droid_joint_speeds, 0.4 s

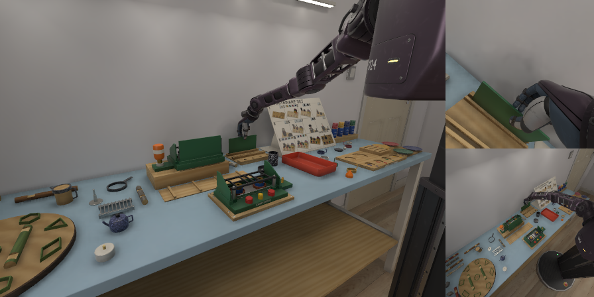R joints 21 67 -29 42 66 -34 22, 393 -675 93, 0 0 -100, 65 -76 0, 14, tips 13 26 104, 20 53 105, 5 53 105, -9 34 56, -18 33 50. Torso joints 753. Base. Camera 299 387 355, 18 -94 -29, -98 -18 -1

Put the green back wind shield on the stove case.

[0.04, -0.05, 0.00, -0.09, 0.02, 0.02, -0.08, 0.82, 0.000, 0.000, 0.000, 0.000, 0.000, 0.000, 0.000, 0.000, 0.000, 0.000, 0.000, 0.000, 0.000, 0.000, 0.000, 0.000, 0.000, 0.000, 0.000]
